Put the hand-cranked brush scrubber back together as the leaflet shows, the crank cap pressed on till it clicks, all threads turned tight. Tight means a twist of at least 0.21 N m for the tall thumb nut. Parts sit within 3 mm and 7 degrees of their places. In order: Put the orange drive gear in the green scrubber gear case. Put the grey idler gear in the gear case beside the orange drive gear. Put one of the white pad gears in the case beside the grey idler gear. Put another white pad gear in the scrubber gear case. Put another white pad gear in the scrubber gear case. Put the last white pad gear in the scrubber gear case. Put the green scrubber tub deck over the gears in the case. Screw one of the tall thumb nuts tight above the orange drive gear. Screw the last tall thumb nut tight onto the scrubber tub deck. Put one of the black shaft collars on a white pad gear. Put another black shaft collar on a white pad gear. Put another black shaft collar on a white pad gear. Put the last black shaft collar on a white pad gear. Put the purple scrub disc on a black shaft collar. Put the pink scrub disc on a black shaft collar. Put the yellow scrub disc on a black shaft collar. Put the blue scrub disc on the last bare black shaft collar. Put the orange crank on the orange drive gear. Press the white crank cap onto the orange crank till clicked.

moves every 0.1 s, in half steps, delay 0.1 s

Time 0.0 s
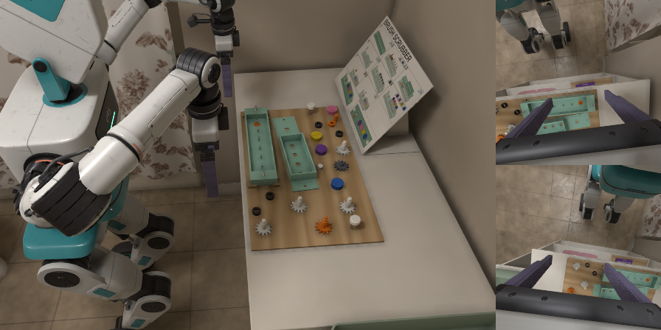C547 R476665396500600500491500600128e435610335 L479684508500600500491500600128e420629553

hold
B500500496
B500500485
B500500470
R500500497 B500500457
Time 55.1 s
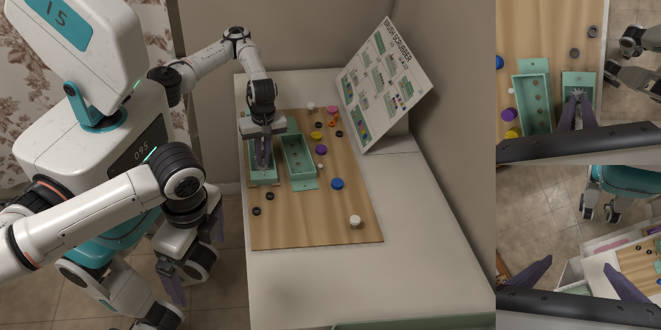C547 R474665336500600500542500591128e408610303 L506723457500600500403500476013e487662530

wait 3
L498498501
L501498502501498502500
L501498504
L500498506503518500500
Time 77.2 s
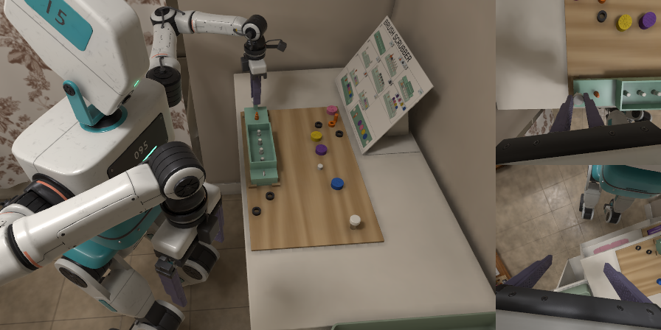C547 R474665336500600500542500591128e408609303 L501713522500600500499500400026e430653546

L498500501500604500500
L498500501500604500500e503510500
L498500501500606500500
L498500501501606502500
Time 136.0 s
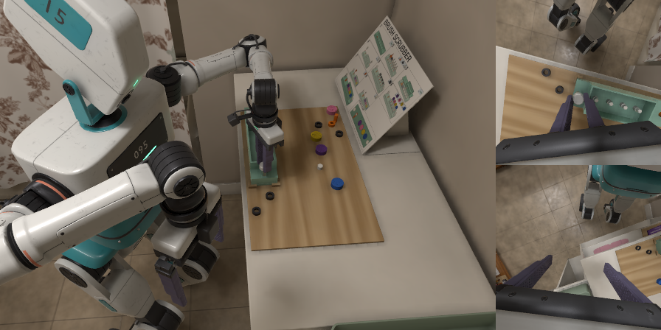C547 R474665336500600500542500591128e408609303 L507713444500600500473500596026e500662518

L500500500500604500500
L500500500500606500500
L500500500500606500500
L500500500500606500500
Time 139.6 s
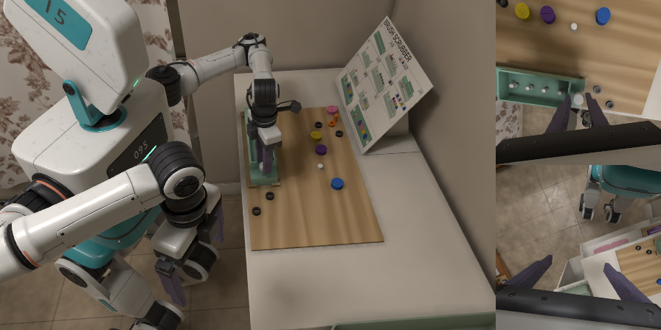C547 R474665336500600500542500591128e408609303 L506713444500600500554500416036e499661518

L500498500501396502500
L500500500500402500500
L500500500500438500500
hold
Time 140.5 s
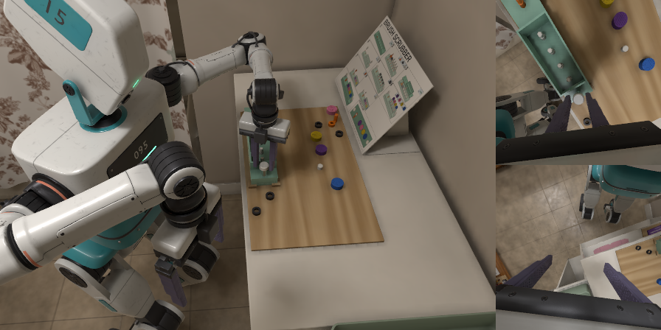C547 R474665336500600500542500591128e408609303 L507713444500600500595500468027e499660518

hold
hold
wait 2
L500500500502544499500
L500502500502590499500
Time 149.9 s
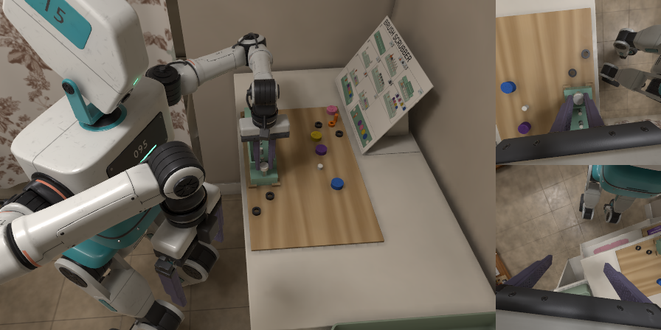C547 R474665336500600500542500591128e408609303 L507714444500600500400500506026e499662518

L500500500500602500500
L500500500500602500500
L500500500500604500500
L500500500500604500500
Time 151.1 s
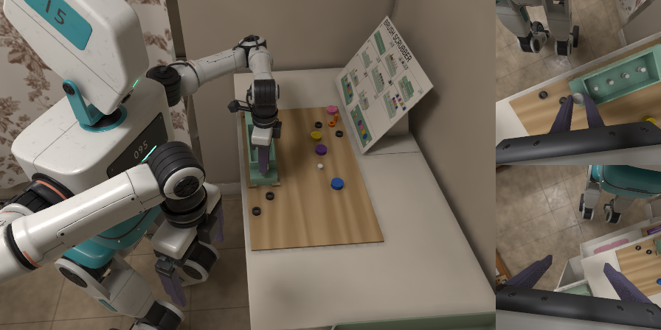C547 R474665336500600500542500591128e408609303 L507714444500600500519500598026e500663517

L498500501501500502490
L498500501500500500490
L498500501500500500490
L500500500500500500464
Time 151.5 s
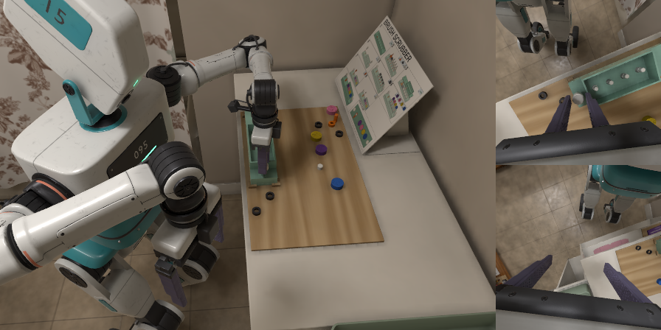C547 R474665336500600500542500591128e408609303 L506714445500600500519500598036e500663517

hold
hold
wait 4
L501500502500506500500
L503500500500512500500
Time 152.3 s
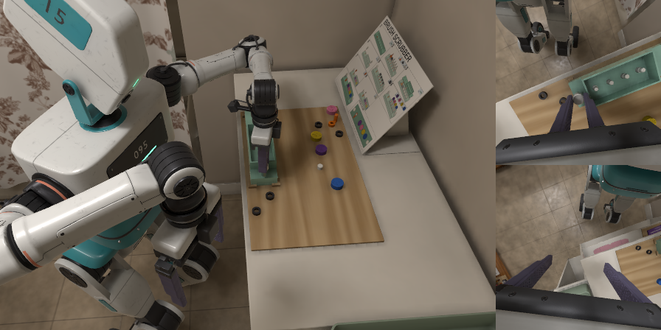C547 R474665336500600500542500591128e408609303 L506714444500600500520500598027e499663518

L500500500500514500500
L500500500500514500500
L500500500500514500500
L500500500500514500500
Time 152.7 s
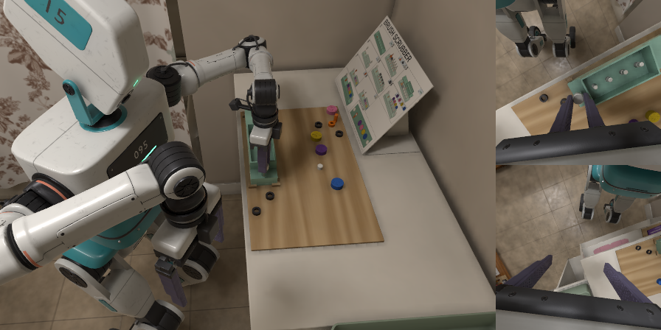C547 R474665336500600500542500591128e408609303 L507714444500600500528500596027e500663518

L500500500500496500500
hold
hold
hold
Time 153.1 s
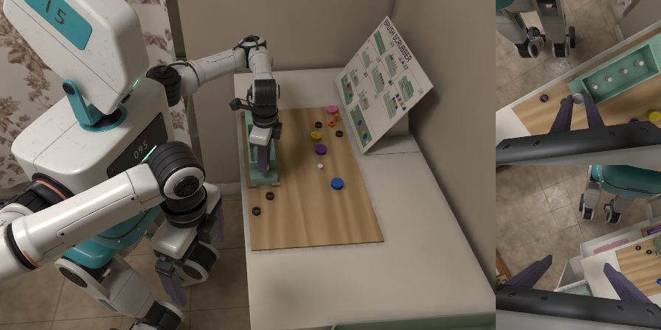C547 R474665336500600500542500591128e408609303 L507714444500600500528500596026e500663517

hold
L500500500500532500500
L500500500500566500500
L498500501500580500500
L498500501502574499500
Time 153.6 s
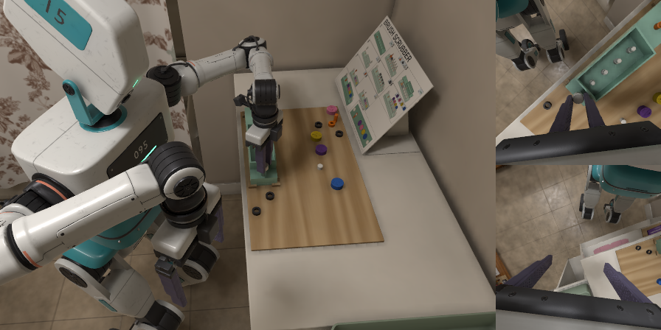C547 R474665336500600500542500591128e408609303 L506714444500600499562501578027e500664517

L500500503502548499500
L501500502
hold
hold
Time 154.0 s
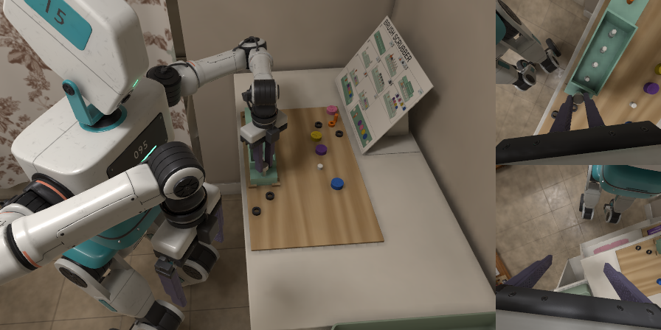C547 R474665336500600500542500591128e408609303 L506714444500600500577500564027e500664517

L501500502500500500511
hold
hold
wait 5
L500482500
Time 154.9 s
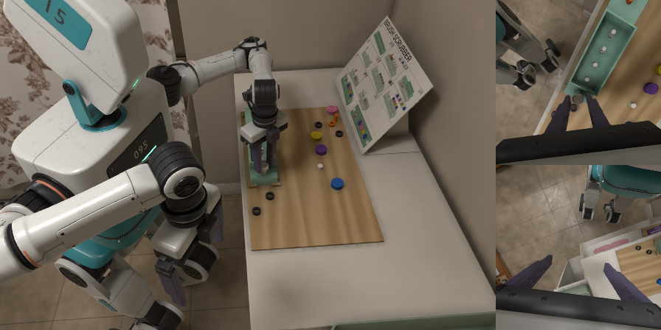C547 R474665336500600500542500591128e408609303 L507714445500600500577500564038e500664517

L500466500
L499474498500498500500
L500490497500492500500
L503496495500474500500
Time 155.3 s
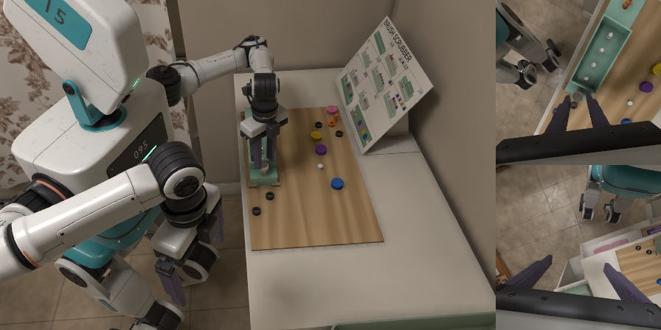C547 R474665336500600500542500591128e408609303 L506709444500600500576500565038e500662516

L505498488500456500500
L506500482500442500500e513494481
L507500481500430500500e513490481
L507500481500426500500
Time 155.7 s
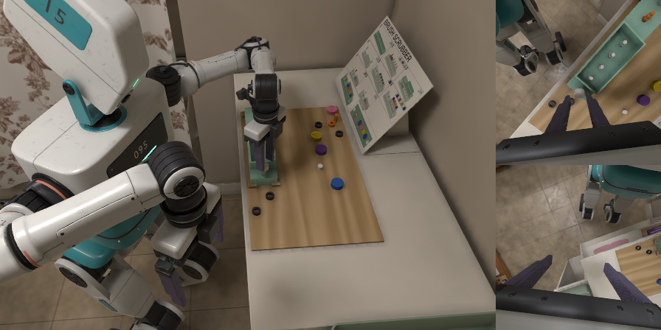C547 R474665336500600500542500591128e408609303 L507709442500600500554500584038e502662514

L507500481500426500500
L506502479500426500500
L507502478500424500500
L507500478500424500500
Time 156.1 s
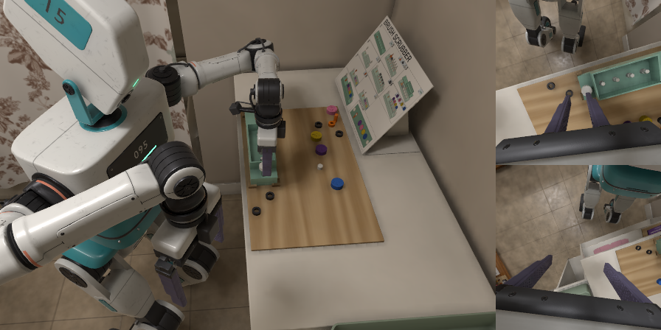C547 R474665336500600500542500591128e408609303 L509709438500600500500500600038e505662510

L507500481500426500500
L507500481499426498500
L507502481499428498500
L506510482500436500500
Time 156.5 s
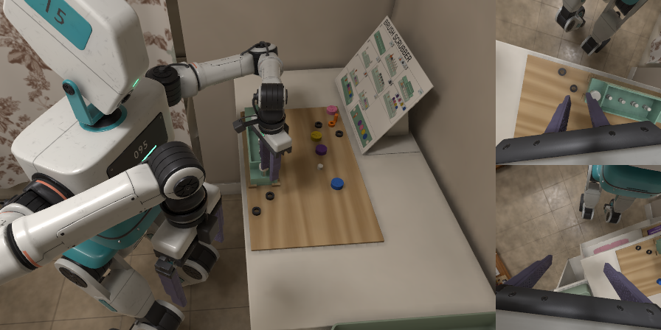C547 R474665336500600500542500591128e408609303 L510709433500600500441500580038e508662504

L505522485500448500500
L502542490499468498500e498510504
L500556497499486498500
L500548500500496500500
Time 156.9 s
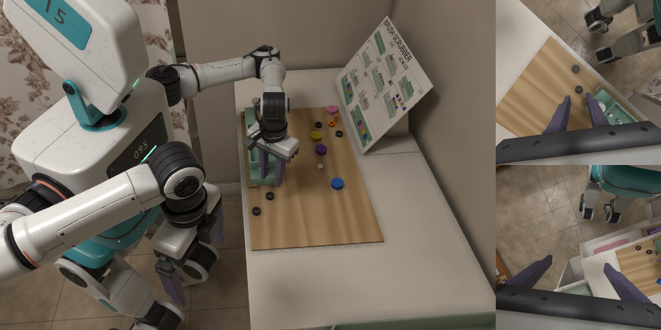C547 R474665336500600500542500591128e408609303 L511714430500600500418500558038e509663503

L502532499
L502518499
L500510500
L498506501
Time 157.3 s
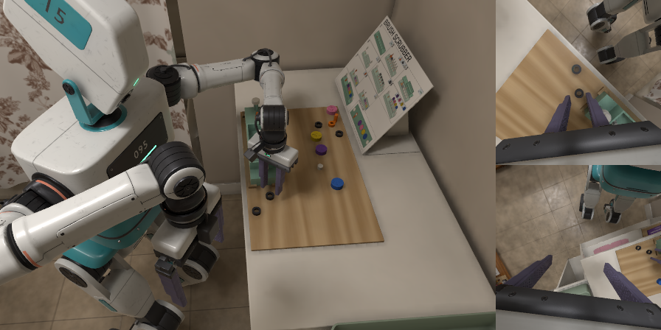C547 R474665336500600500542500591128e408609303 L512722430500600501417500556038e508666504

hold
hold
hold
L497506500
L494514500497502500500
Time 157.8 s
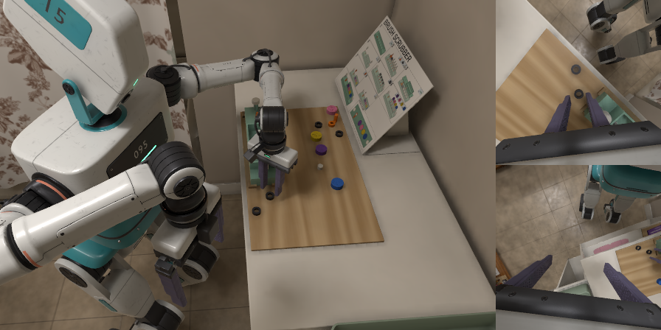C547 R474665336500600500542500591128e408609303 L511723430500600500417500556038e508667504

L497526500
L499532498500500500500
L500528500
L500518500500500500462
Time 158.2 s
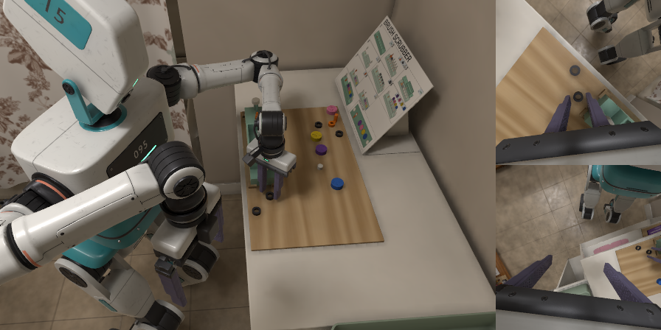C547 R474665336500600500542500591128e408609303 L511728430500600500418500557038e507669504

L500508500
L500502500
hold
hold
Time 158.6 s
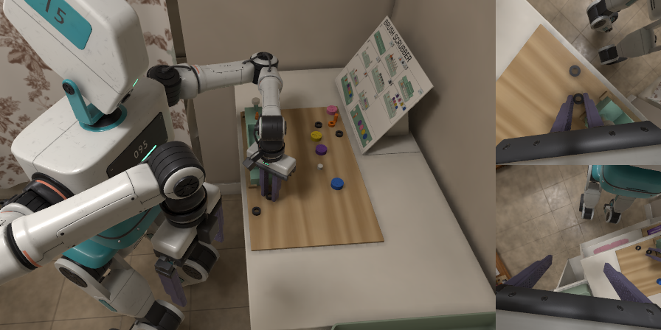C547 R474665336500600500542500591128e408609303 L511730430500600500418500557025e507669505

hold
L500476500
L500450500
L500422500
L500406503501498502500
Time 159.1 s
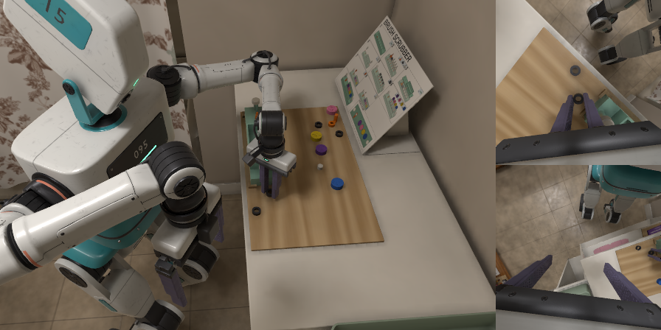C547 R474665336500600500542500591128e408609303 L511725430500600499418501557025e507668504

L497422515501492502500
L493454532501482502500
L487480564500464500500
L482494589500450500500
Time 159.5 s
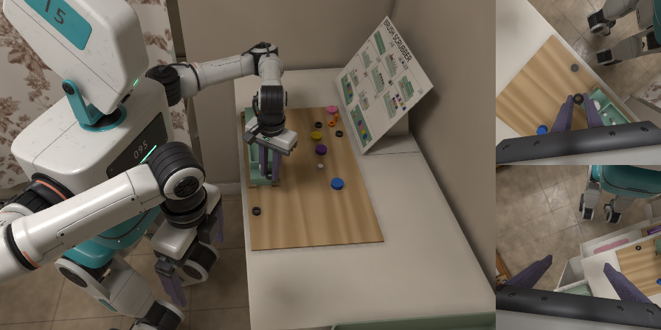C547 R474665336500600500542500591128e408609303 L510708435500600500412500548025e505661510

L480500596501448502500
L484502588501452502500
L488514560501466502500
L495526531501482502500
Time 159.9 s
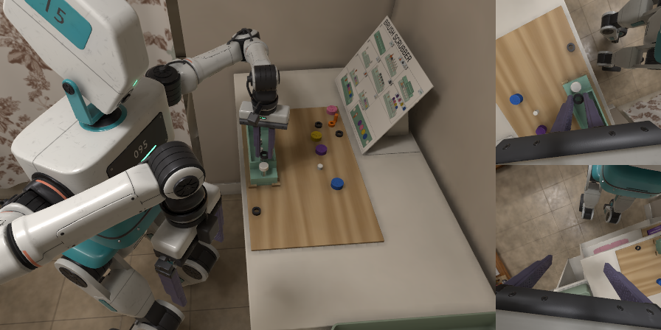C547 R474665336500600500542500591128e408609303 L506708453500600499401500516025e493660525

L498530513
L500528503
L500518500
L500510500
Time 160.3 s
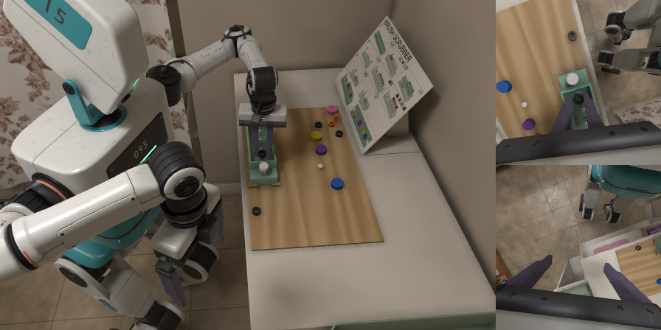C547 R474665336500600500542500591128e408609303 L506714457500600500400500508025e489660529

hold
L500502500
L500502500
hold
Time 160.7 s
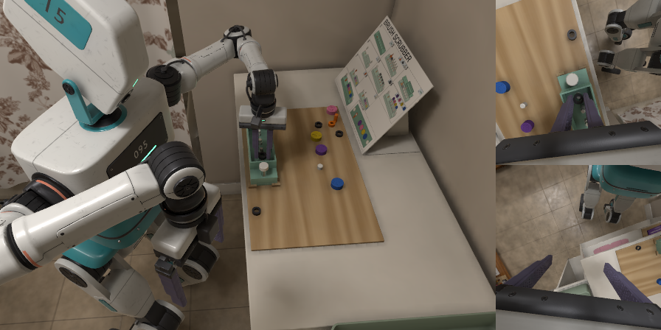C547 R474665336500600500542500591128e408609303 L506715457500600500400500508025e488661529

hold
hold
L500502500
L500506500500498500500
L500508500
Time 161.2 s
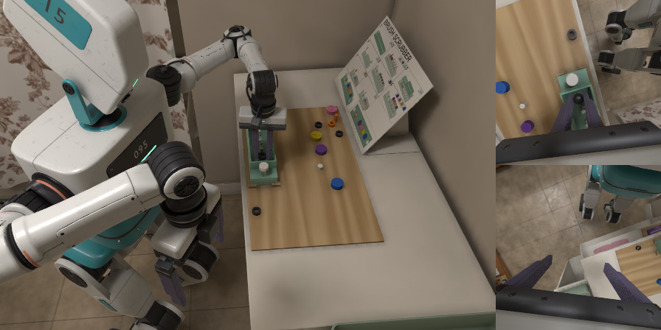C547 R474665336500600500542500591128e408609303 L506716457500600500400500508025e488661529

L500510500
L500510500
L500510500
L500510500
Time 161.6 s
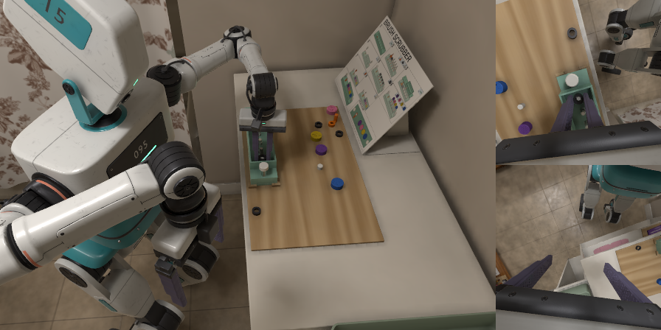C547 R474665336500600500542500591128e408609303 L506718457500600500400500507025e488661529

L500510500
L500508500
L500508500
L500510500
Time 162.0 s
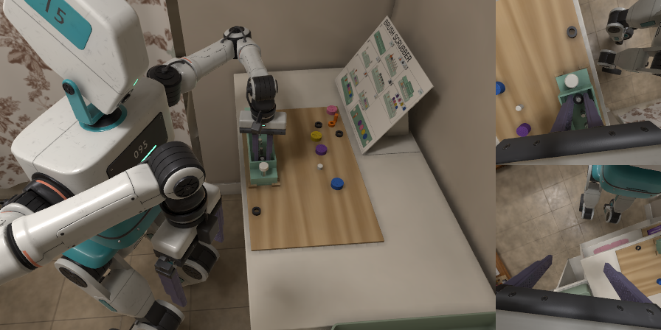C547 R474665336500600500542500591128e408609303 L506720457500600500400500508025e488661529

L500510500
L500508500
hold
hold
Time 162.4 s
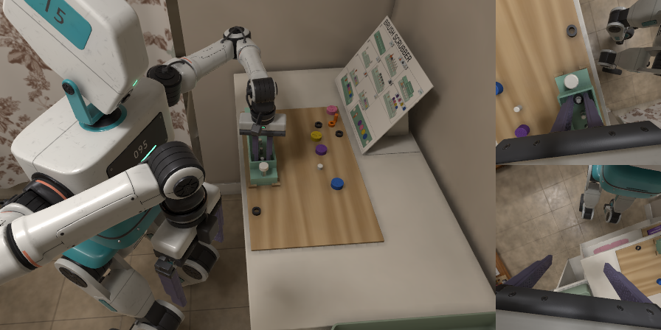C547 R474665336500600500542500591128e408609303 L506722457500600500400500508025e488662530

L500502500500500500500
hold
L500500500
hold
hold
hold
L500500500500500500510
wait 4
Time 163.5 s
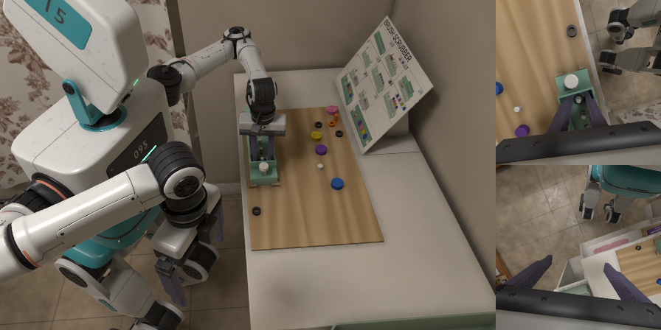C547 R474665336500600500542500591128e408609303 L506722457500600500400500508035e488662530

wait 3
L500478500
L500454500
L500440497
L500444494
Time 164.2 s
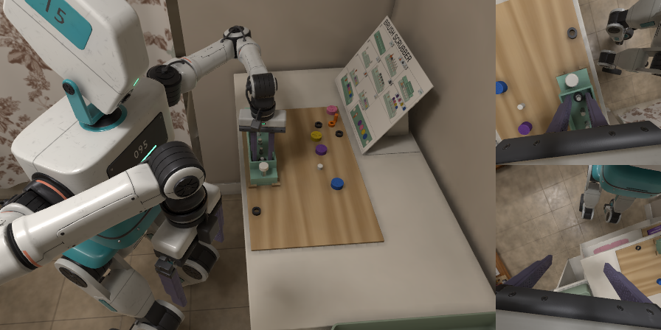C547 R474665336500600500542500591128e408609303 L506715457500600500400500507035e489660529

L497466479
L495488457502500499503
L494498426
L493504403
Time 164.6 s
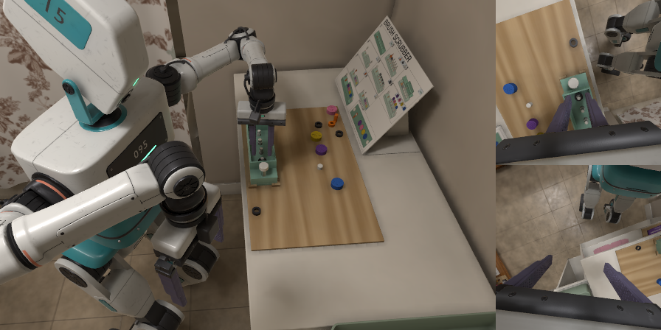C547 R474665336500600500542500591128e408609303 L505709452501600500400501508035e494660524

L490512390e573506395
L488522389498500501500e559490394
L489542399e542500405
L492558417e528518426
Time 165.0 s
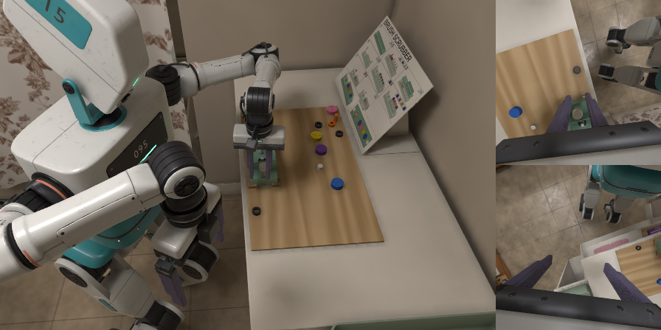C547 R474665336500600500542500591128e408608303 L502712427500600501400500507038e511661496

L496552446
L499532472
L500518487
L500512497
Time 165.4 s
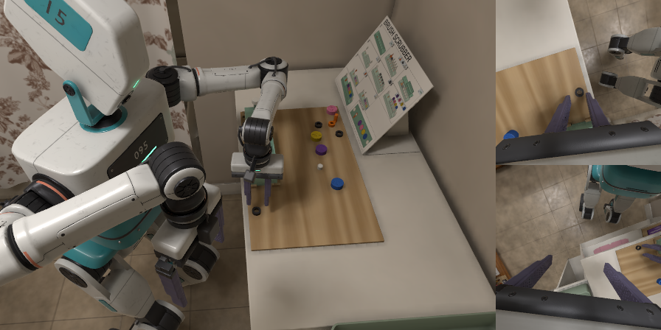C547 R474665336500600500542500591128e408609303 L501721416500600500400500508038e514665489

L500506500
hold
L500502500
hold
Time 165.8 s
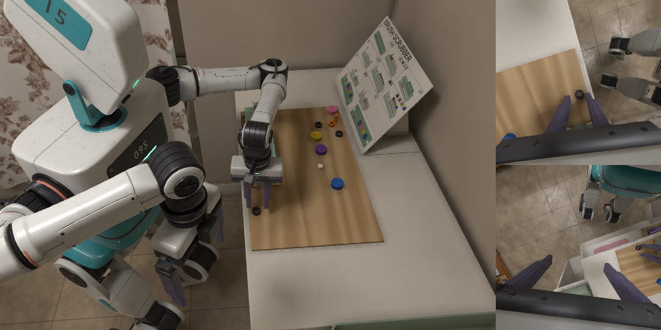C547 R474665336500600500542500591128e408609303 L501723416500600500400500507038e513666489

hold
hold
L497506500
L494514500500502500500
L496524501
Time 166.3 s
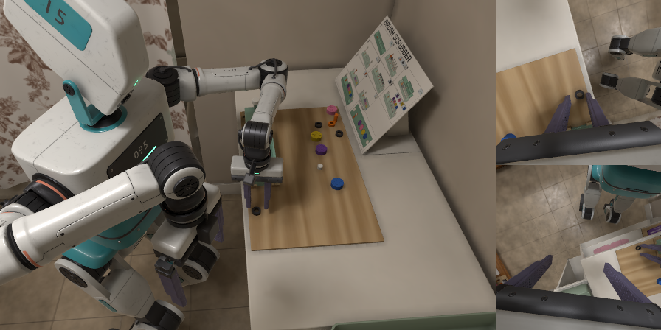C547 R474665336500600500542500591128e408609303 L501724416500600500400500508038e513666489

L498530501
L500526500
L500516500500500500462
L500508500
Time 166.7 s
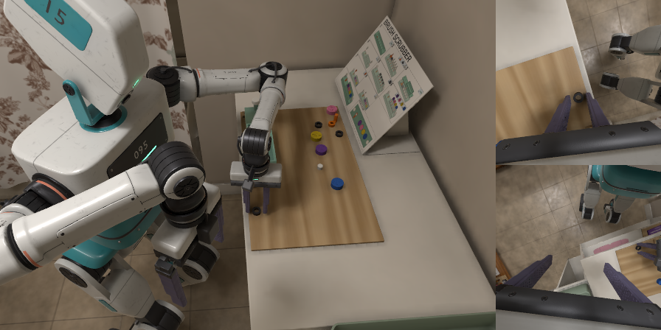C547 R474665336500600500542500591128e408609303 L501729416500600500400500508038e513669490

hold
hold
hold
hold
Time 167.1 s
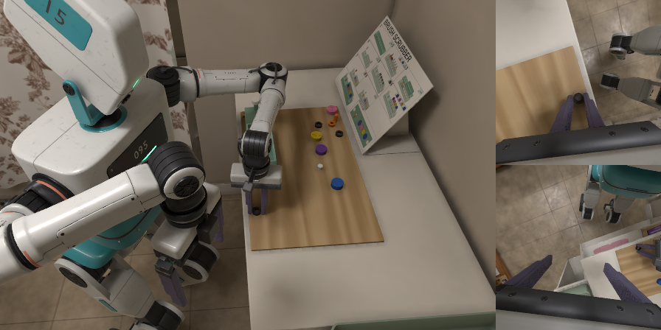C547 R474665336500600500542500591128e408609303 L501730416500600500400500508024e513669490

hold
hold
L500476506
L500450516
L503420537
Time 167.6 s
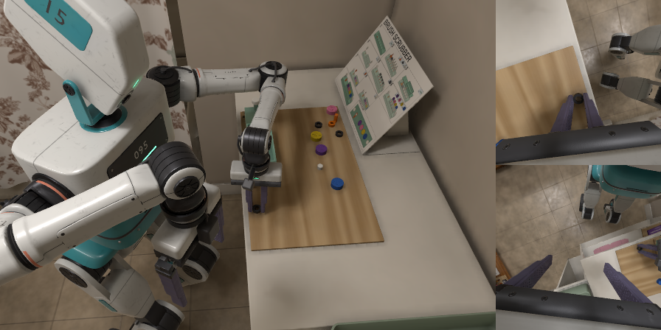C547 R474665336500600500542500591128e408609303 L501726417500600500400500509024e513668490

L506406559
L505422580
L507452597
L508478604
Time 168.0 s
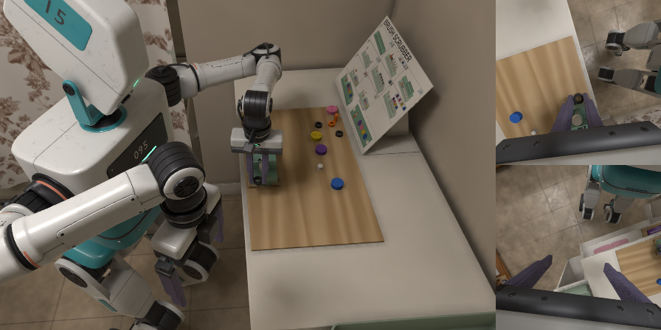C547 R474665336500600500542500591128e408609303 L502709431501600499400501508024e509660501

L506494605
L506500605
L507500600
L506502587
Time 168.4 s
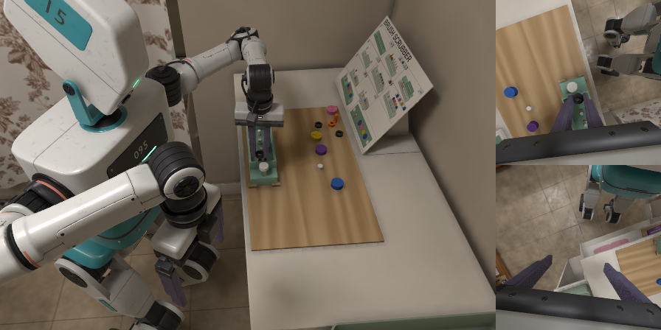C547 R474665336500600500542500591128e408609303 L504708456500600499400500508024e489659528

L505504570
L504518544
L502532524
L501534510
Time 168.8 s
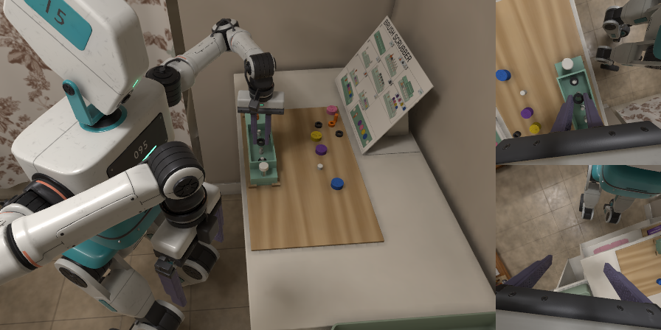C547 R474665336500600500542500591128e408609303 L505711467500600500400500509024e479658536

L500526503
L500514500
hold
hold
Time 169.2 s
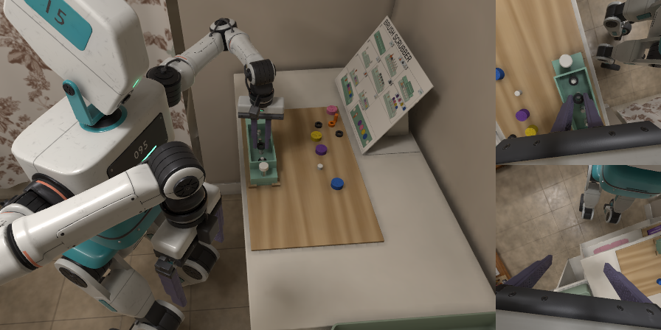C547 R474665336500600500542500591128e408609303 L505715468500600500400500508024e477658537

L499500498
hold
L502504499
L502508499500498500500
L500510500
L500510500
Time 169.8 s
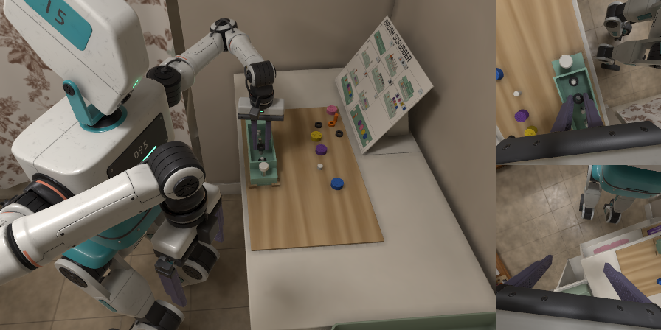C547 R474665336500600500542500591128e408609303 L505717467500600500400500508024e478658537

L500510500
L500510500
L500510500
L500510500
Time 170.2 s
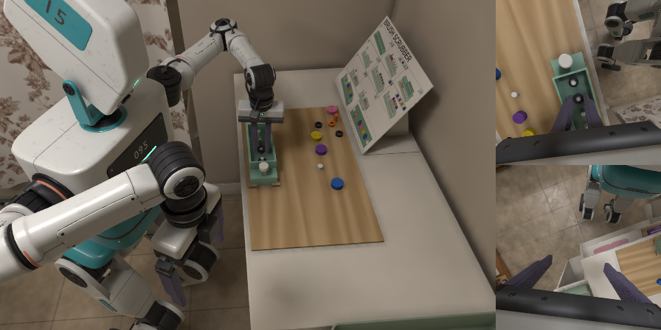C547 R474665336500600500542500591128e408609303 L505719467500600500400500508024e477658537

L500510500
L500510500
L500512500
L500510500
